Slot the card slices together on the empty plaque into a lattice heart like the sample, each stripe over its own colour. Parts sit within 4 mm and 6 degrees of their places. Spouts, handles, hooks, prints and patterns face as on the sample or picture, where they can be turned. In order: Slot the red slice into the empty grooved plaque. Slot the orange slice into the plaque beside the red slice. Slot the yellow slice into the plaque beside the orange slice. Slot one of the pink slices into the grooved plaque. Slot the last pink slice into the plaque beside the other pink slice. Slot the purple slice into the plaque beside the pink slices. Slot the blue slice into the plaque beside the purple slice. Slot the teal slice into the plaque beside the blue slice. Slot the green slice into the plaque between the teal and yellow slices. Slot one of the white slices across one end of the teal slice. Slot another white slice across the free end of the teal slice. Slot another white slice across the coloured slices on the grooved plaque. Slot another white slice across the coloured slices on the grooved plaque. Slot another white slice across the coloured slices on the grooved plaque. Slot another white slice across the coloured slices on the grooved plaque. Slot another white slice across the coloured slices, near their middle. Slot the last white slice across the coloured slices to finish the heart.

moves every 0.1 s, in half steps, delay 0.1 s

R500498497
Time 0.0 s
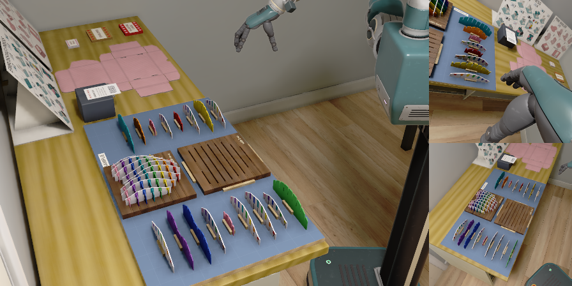C535 R534672622500600500400500501096t515488623i521606624m504606625r487607622l472604602e628613667

B500500505
B499500517
R502500496 B499499534
B498498551
B498498563
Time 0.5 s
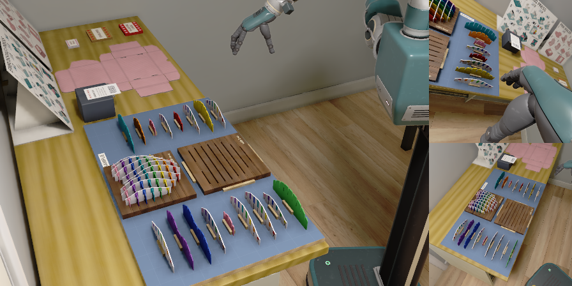C535 R530672615500600499400500494096t515488623i521606624m504606625r487607622l472604602e622613666

B497498570
B497499572
B497499569
B498499561
B498498550
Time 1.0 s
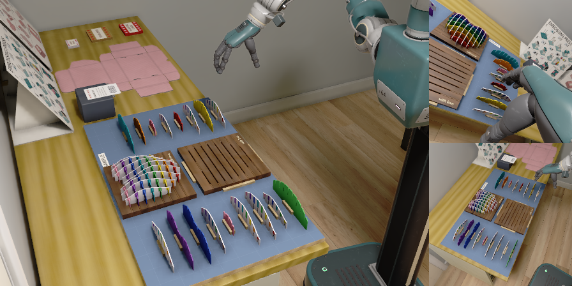C535 R517672587501600500405501470096t515488623i521606624m504606625r487607622l472604602e595613659

B499499535
B499499517
hold
hold
hold
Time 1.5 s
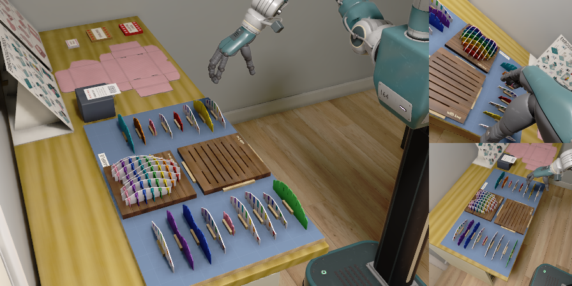C535 R515672577501600500408501462096t515488623i521606624m504606625r487607622l472604602e584613655

hold
hold
Rm500497500
Ri498500500m500480498r500487501l500497502
Ri496500500m500453483r500460494l502476507
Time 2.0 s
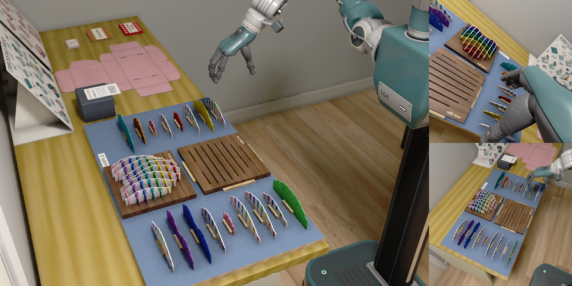C535 R515672577501600500408501462096t515488623i521606624m504604625r487606622l472604602e584613655

Ri495500500m502444459r502439468l506444494
Rm503460454r503449451l507439465
Ri498500500m502484467r502475453l504461454
Rr501495474l502490464
Rm500500496r500500490l500501488
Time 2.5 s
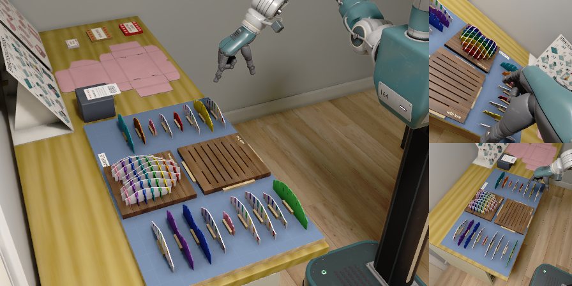C535 R515672577501600500408500462071t515488623i516604624m506544577r490540572l478537569e584613655

Rr500500498l501500497
Rm500500499r500500499l501500498
R507500492495504497500l500501497
R509500482485508491500e501508504
R511500473474512487500e502512506
R514498466465516482500e502514506
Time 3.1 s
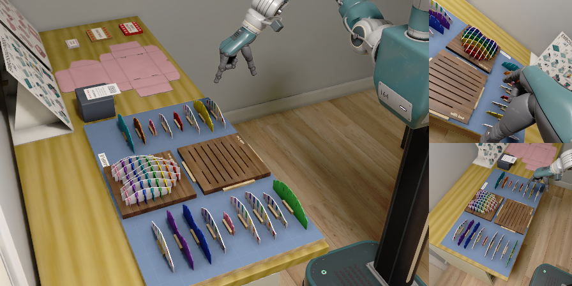C535 R516672575504600495407501464072t515488623i516605624m506544574r490540566l478539560e584613655

R517494458457522475500e499522508
R518488449449526469500e498526510
R518482442441532462500e498530510
R514472437434536456500e498532510
R508460437427542448500e495536509
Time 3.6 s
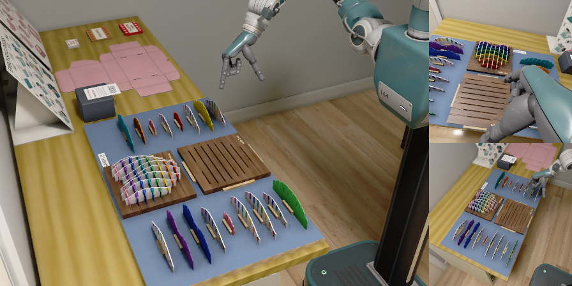C535 R520670563521586454403514482072t515488623i516605624m506544574r490540566l478539560e583618657

R501448440423544439500e495538509
R490438446419546432500e495538509
R478432456415550422500
R465428469411550415500
R452432482410550408500
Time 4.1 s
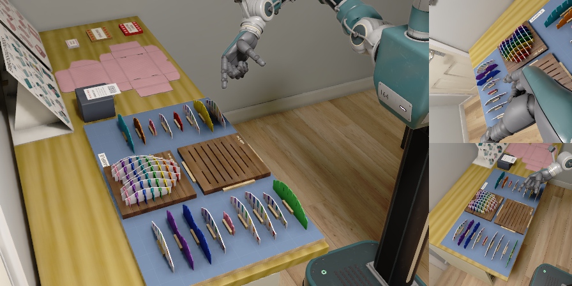C535 R519653547522519404420560494072t515488623i516605624m506544574r490540566l478539560e581627658

R439438498410548401500
R429452511408546395500
R419470521407544390500
R411486533404544387500
R399496550400548388500
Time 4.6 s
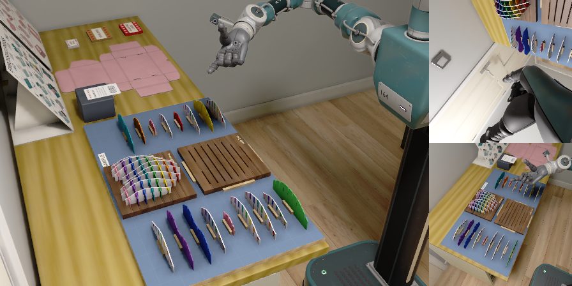C535 R499637549460448424484585450072t515488623i516605624m506544574r490540566l478539560e578639658

R393506568397554391500
R398524577396556393500e476536489
R415548573399556397500e476530486
R438568563403554401500e475526484
R462584549409552403500
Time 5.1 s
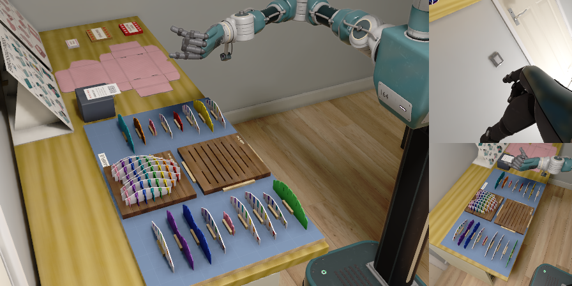C535 R471643569401487499500512401072t515488623i516605624m506544574r490540566l478539560e572649656

R484588534416550408500
R504588517424550415500e476516483
R518582506432548421500
R529572497441544427500
R535564492450540432500e480508485
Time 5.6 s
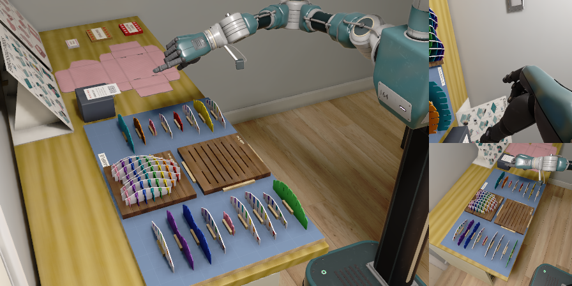C535 R468669577431570517445464425072t515488623i516605624m506544574r490540566l478539560e566655651

R537550491461536442500
R536538494468532451500
R533528496476526458500
R527518496482522465500
R522512495487516474500
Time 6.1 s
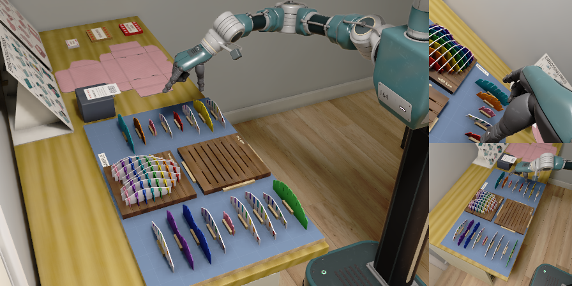C535 R478683576479598501411481458072t515488623i516605624m506544574r490540566l478539560e562657648

R516508497492510483500
R510502500497506493500
hold
hold
hold
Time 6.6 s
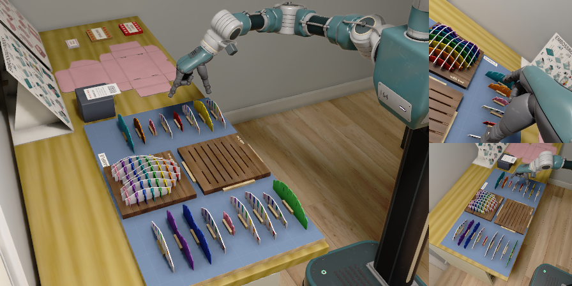C535 R482685575492600496406491467072t515488623i516605624m506544574r490540566l478539560e561658647

hold
hold
R504498499
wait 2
R503498497
hold
R501502502
R498510510
R491526520
R482544535
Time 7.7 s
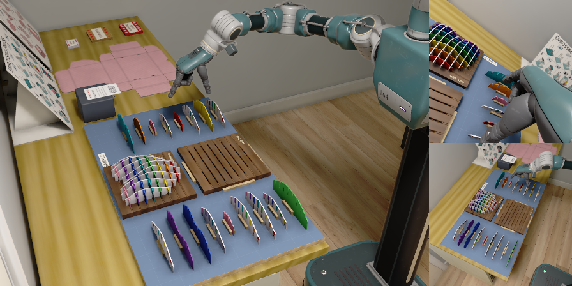C535 R482686576492600496406491467072t515488623i516605624m506544574r490540566l478539560e562657648

R475558548t500504501i500496501
R471566557t500510501i500491501
R470566558t500511501i500489501e513492510
R471566554t500513500i500487500
R474556547t500512500i500487500
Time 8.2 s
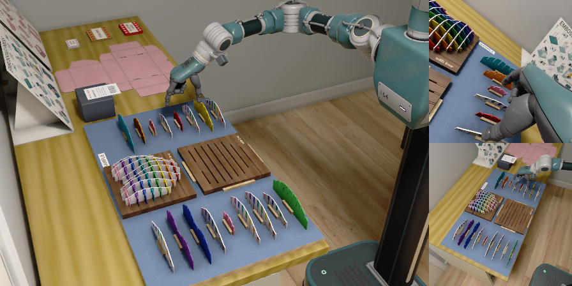C535 R475702588492600496406492467059t515497624i516596625m506544574r490540566l478539560e566657651

R484544534t500513500i500487500
R491524518t500514500i500487500
R498508507t500512500i500487500
Rt500510500i500488500
Rt500509500i500489500
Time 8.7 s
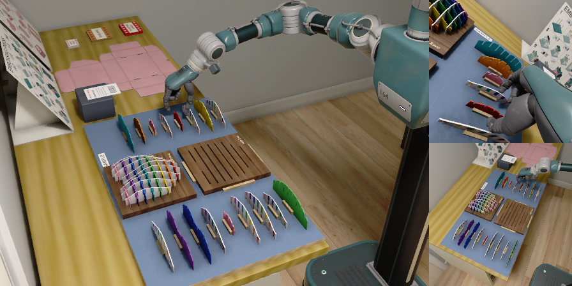C535 R470711596492600496406491467029t515516624i516576625m506544574r490540566l478539560e566657651

Rt500508500i500489500
Rt500509500i499496500
Rt500509500i500496500
Rt500503499i500495499
Rt501512496i502484495m500500498r500500498l501500498
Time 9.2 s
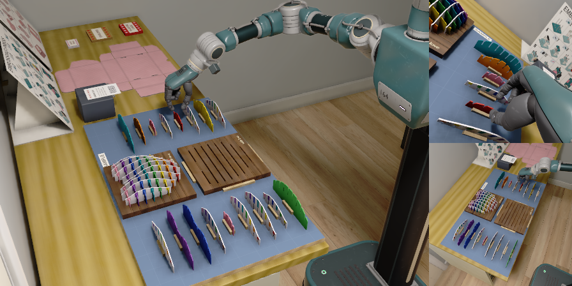C535 R470711596492600496406491467010t515529624i515564625m506543574r490540566l478539560e566657651

Rt500502500i500498500m500500501r500500499l501500500
Rt501508498i501495498m500500499l500500499
Rt499494502i498508503m500500501l500500501
R503510497t500498501i500502501r500500501
R503524500t500506499i501495499m500500498r500501499l500500499
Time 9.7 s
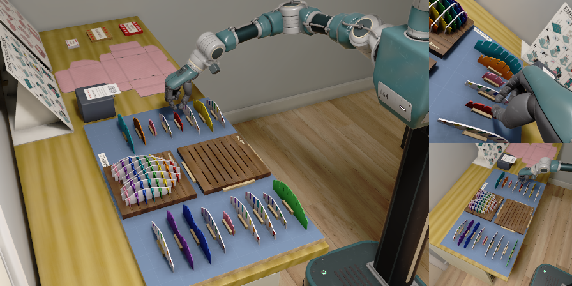C535 R470711596492600496406491467000t516537623i516555624m506544574r490540565l479539559e566657651

R503534500t500500501i500502501m500500501r500500501l500500501
R503534500i499502501m500500501
R503526497t499501501i499500501r500500501
R503518497i500496500
Rt500505500i501495500
